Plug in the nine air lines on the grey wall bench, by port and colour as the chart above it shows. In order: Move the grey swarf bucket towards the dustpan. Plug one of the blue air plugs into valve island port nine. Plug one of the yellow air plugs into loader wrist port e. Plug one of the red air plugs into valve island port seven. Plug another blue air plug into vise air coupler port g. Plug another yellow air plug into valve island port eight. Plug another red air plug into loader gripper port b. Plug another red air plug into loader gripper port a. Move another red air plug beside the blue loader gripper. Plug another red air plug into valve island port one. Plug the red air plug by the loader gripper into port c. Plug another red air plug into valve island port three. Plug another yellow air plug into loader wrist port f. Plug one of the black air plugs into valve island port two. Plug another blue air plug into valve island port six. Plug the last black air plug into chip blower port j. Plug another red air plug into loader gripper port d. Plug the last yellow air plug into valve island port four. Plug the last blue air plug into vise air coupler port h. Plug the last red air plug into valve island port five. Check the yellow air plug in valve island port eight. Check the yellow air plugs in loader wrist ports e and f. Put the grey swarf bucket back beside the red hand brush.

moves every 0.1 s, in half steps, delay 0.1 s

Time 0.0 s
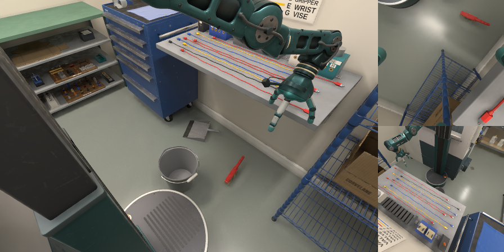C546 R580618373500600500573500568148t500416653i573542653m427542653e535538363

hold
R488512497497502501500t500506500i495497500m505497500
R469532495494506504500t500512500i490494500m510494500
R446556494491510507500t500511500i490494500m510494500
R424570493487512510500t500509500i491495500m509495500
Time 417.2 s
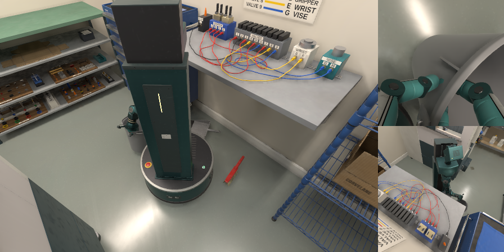C546 R379780505478594525526481595000t500488651i504503651m494503652e450694480

hold
R500498500504500500500t500527483i468482468
B496500501
B489500503
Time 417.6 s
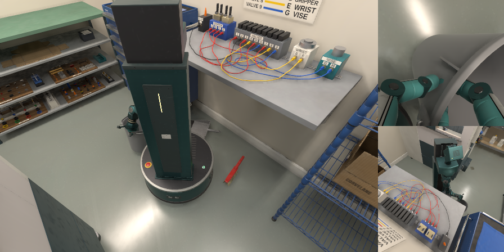C546 R379780505478594525525481595000t500488651i504503651m494503652e450694480

B480500505
B472500508
B465500510
B458499513
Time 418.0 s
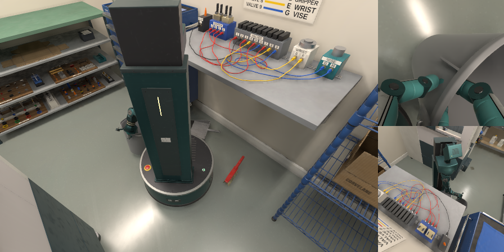C546 R378780497477594525524481595000t500488651i504503651m494503652e450694473

B451499514
B444499514
B439499514
Rm534480466 B435499517
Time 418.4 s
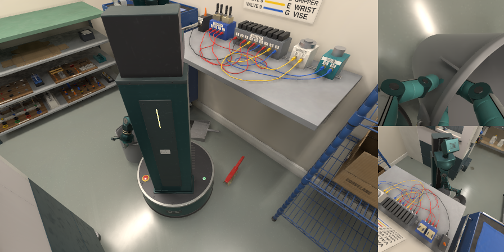C546 R375780474476594524521481596000t500488651i504503651m494503652e448694453

B431499518
B427499518
Rt500526483i468481467 B425499519
B425499519
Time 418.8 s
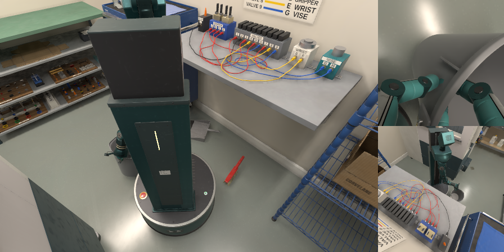C546 R373780441475594523516481597000t500488651i504503651m494503652e446694424

B425498520
B425498519
Rt500526484 B426499518
B429499516
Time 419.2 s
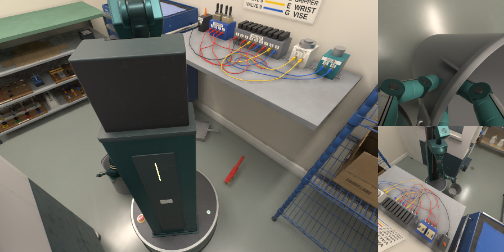C546 R372780405474594522510481598000t500488651i504502651m494503652e446694391

B433499517
B437499517
B443499514
B448499513
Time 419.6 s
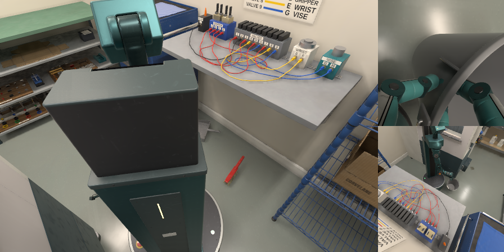C546 R374780369473594520505480598000t500488651i504503651m494503652e449694357

B454499511
B461499509
B469500507
B477500505
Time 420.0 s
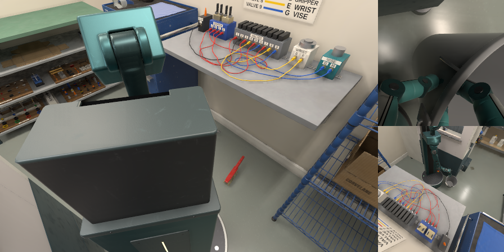C546 R375780349472594520502480598000t500488651i504503651m494503652e450694342

B486500504
B494500502
hold
Ri467481466
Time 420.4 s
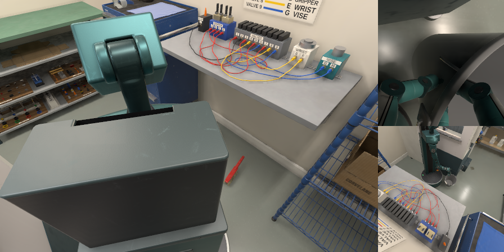C546 R376780342472594519501480598000t500488651i504503651m494503652e451694335

hold
hold
R505498524503508499500m534480465
R508498552503516499500
